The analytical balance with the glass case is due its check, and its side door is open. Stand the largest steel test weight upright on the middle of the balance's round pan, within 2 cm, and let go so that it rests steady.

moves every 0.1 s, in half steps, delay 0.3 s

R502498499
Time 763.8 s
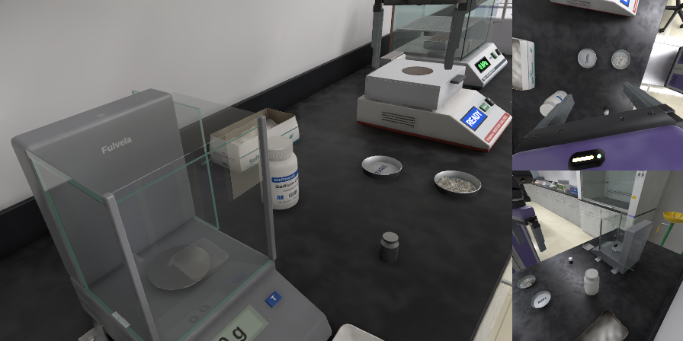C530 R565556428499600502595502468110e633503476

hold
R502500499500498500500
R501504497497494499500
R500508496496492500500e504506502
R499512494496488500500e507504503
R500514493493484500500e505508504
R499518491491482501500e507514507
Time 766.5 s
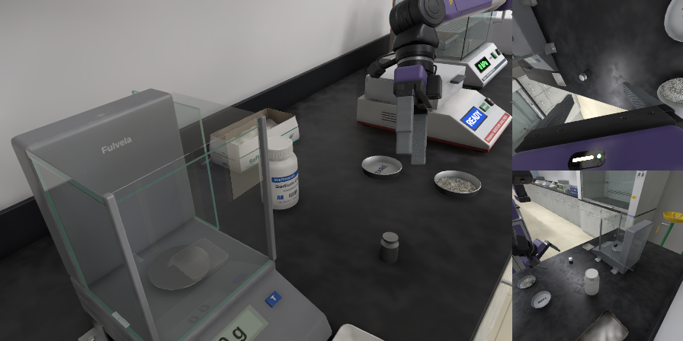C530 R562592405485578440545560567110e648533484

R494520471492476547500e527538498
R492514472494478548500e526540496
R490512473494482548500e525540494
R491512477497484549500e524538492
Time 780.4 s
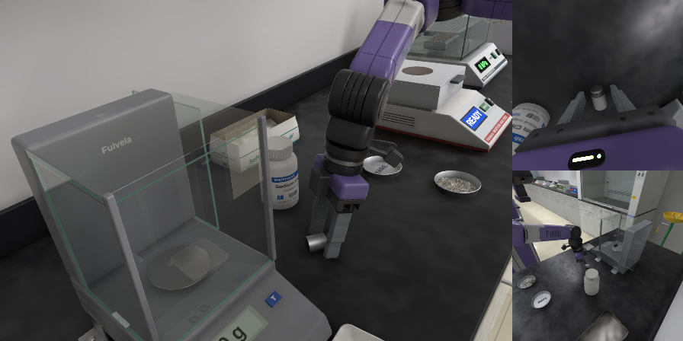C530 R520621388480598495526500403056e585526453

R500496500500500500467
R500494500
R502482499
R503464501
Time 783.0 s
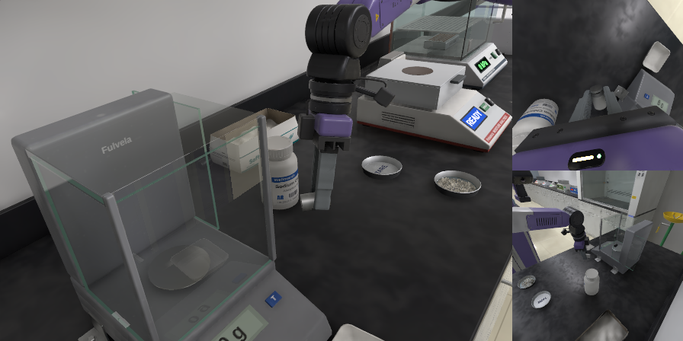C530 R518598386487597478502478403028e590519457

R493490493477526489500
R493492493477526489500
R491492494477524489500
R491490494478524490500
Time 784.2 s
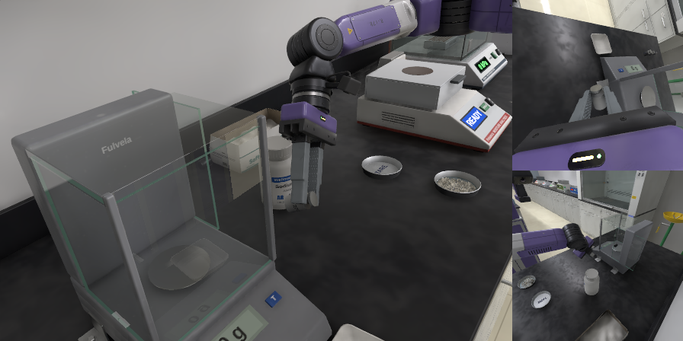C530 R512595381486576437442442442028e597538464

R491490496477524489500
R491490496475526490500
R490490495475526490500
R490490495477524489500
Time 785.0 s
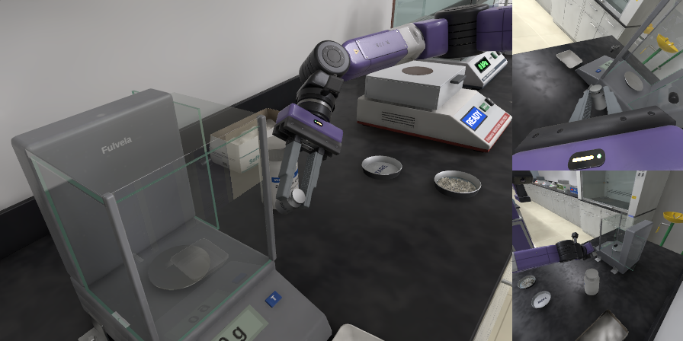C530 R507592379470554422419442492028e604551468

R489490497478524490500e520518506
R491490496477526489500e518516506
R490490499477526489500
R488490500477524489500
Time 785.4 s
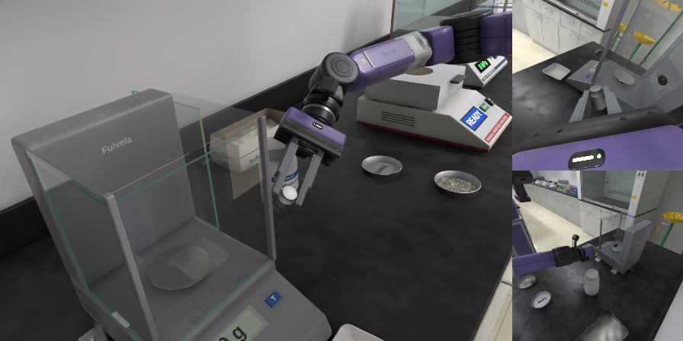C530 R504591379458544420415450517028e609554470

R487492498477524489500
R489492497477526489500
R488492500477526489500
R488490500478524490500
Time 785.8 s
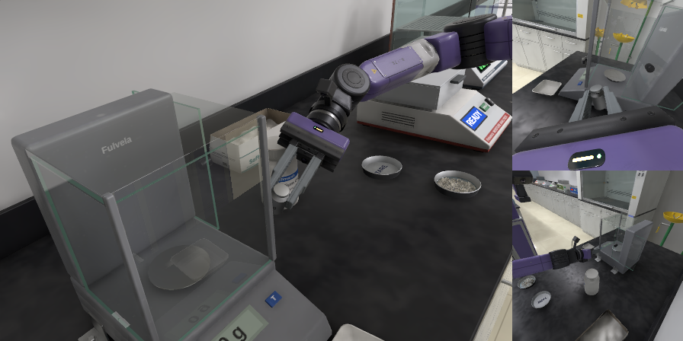C530 R501589378447534422417464542028e612557471

R488490500478524490500
R490492499478524488500
R491492501479524489500
R492494503483520492500
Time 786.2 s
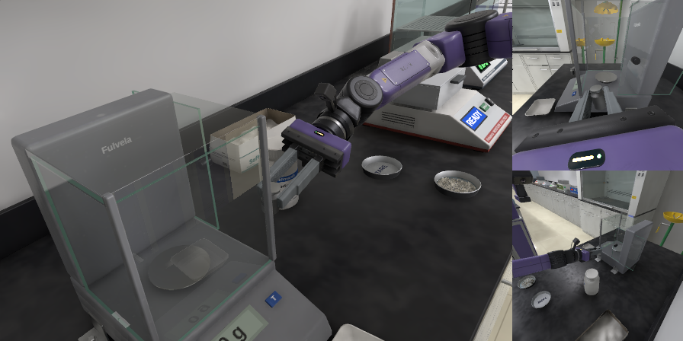C530 R498588378435525429424480562028e614556472

R496496500487514494500
R497496499490510495500
hold
hold
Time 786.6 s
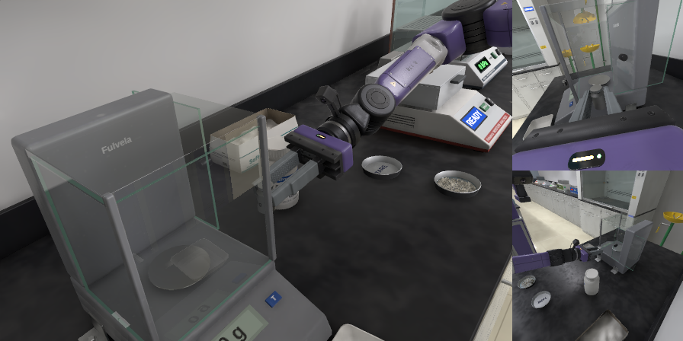C530 R496587379425521437435496576028e611549472

R500496500
hold
hold
hold
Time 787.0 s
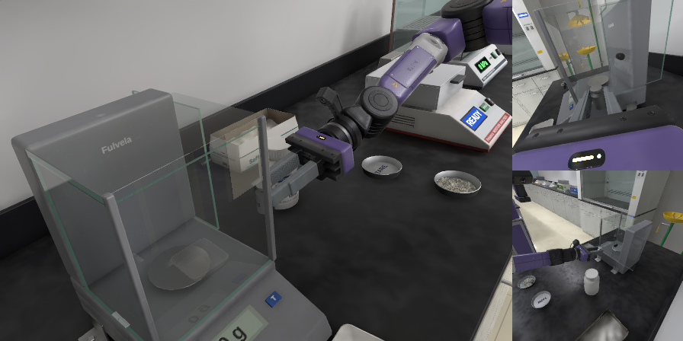C530 R495587379424520439437500578028e610547472

R503496501
hold
hold
R502496499
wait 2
R489496490
R475498478
R461500463
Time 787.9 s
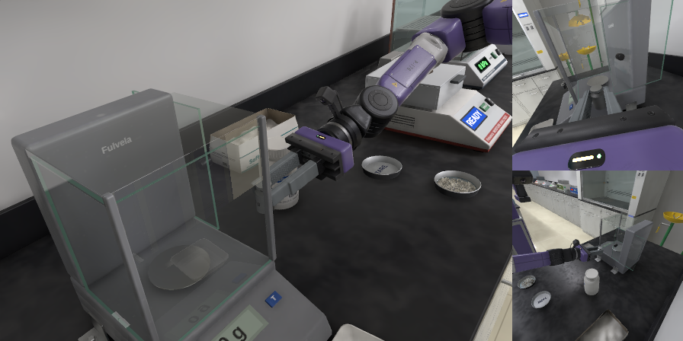C530 R495587379424520439437500578028e610547472

R449498456500502500500
R442498451
R441500450
R444500452
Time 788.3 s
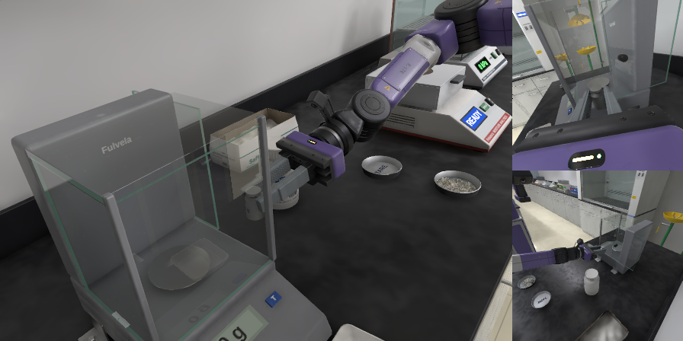C530 R490588374424520439437500578028e604547468

R450498458
R457498465
R466498472
R474500476
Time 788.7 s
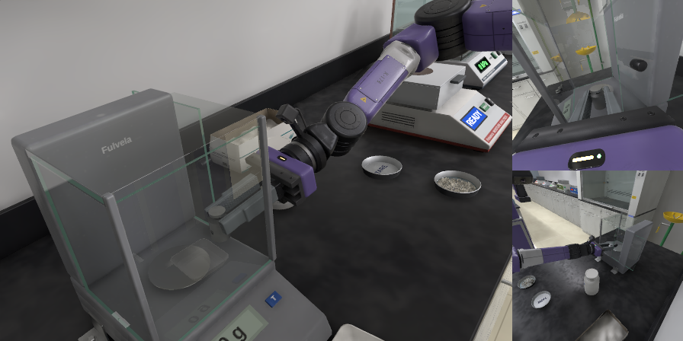C530 R477588363424521439438500578028e590547458

R478500480
R485504488
R495508496
R501504497
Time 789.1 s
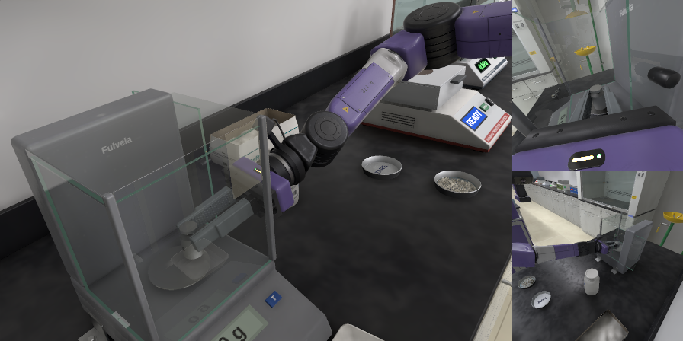C530 R468589356423521439438500578028e583548450

R502498499
hold
hold
R503498501500500500513
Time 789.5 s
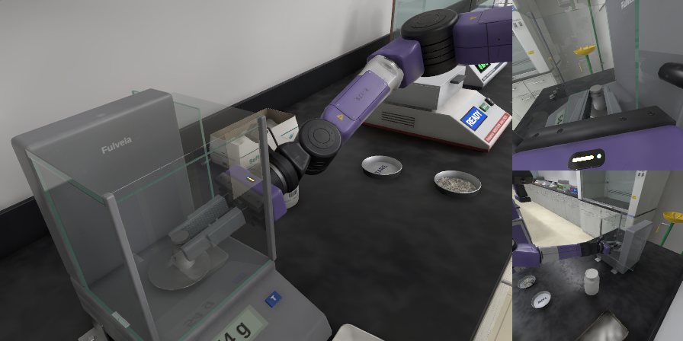C530 R466591355423521439438500578028e581551448

hold
hold
hold
hold
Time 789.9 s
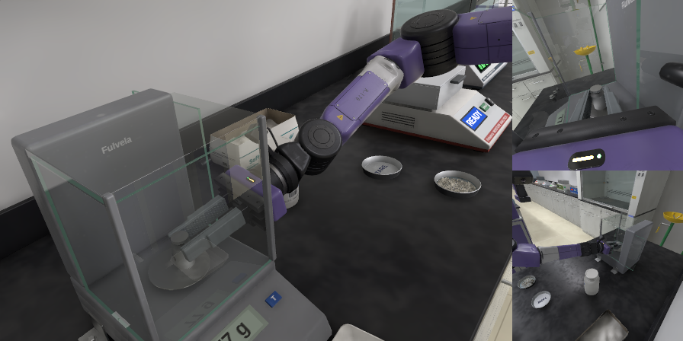C530 R466591355423521439438500578028e581551447

hold
R508496505
R518494514
R533490527
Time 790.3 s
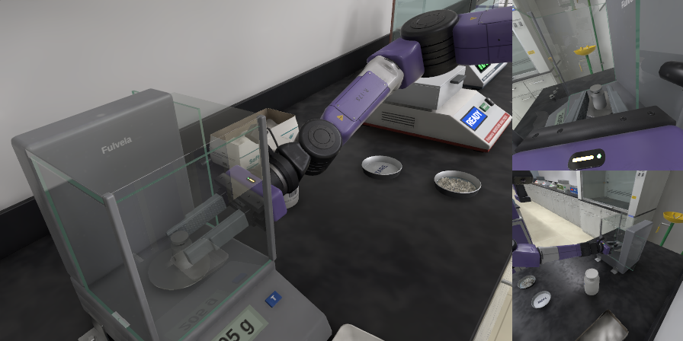C530 R466591355423521439438500578041e581551448

R548486539
R559484546
R568482552
R571480555
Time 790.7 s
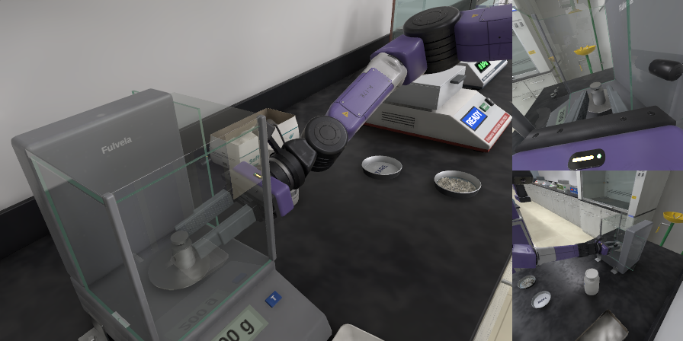C530 R470590358423521439438500578041e584549451

R572480556
R568480552500498500540
R559482546500498500540
R547486534500498500540
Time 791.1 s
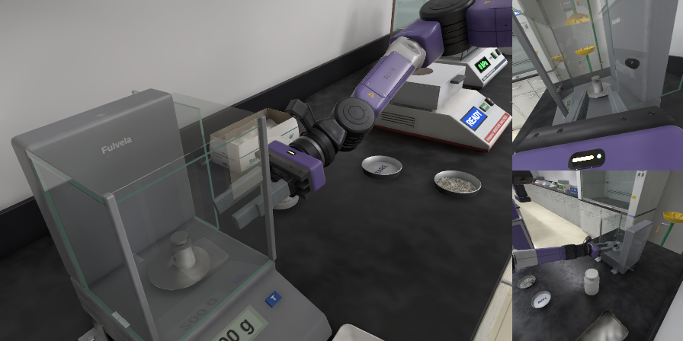C530 R484587369423521440438500579041e597545464

R532490525500500500540
R519492512500500500529
R508496505
hold
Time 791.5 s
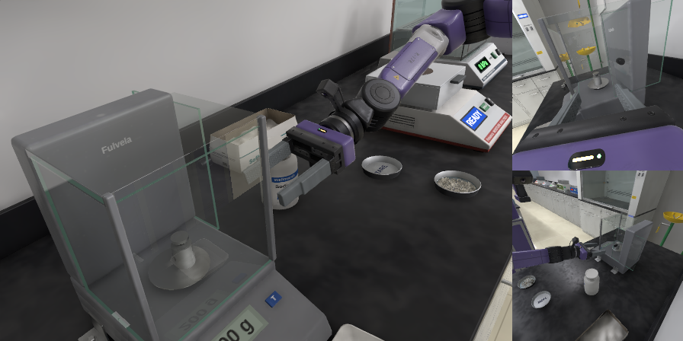C530 R497584380423521439438500578081e611543473

hold
hold
hold
R502496499
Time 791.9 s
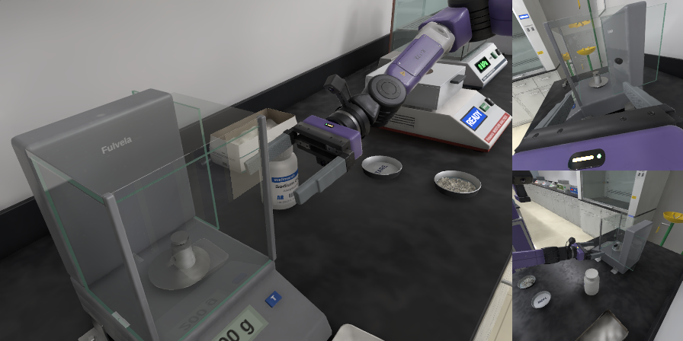C530 R499583382423521439438500578110e614543474

hold
hold
R502498499
hold
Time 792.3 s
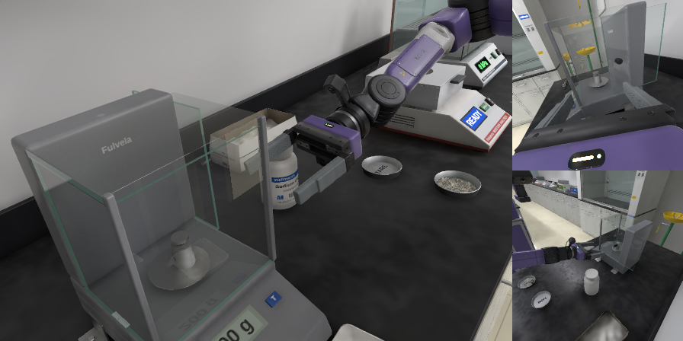C530 R499583382423521439438500578110e614543474

hold
hold
hold
hold
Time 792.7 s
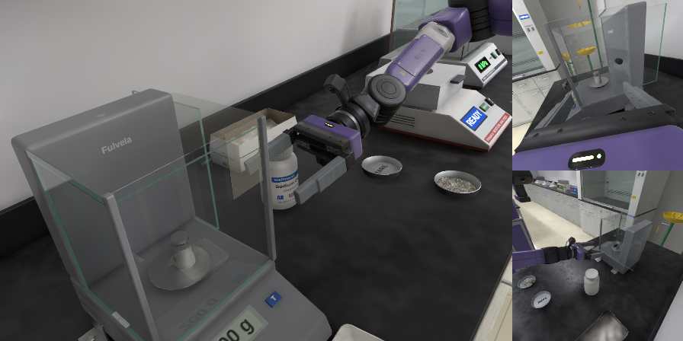C530 R499583382423521439438500578110e614543474

done
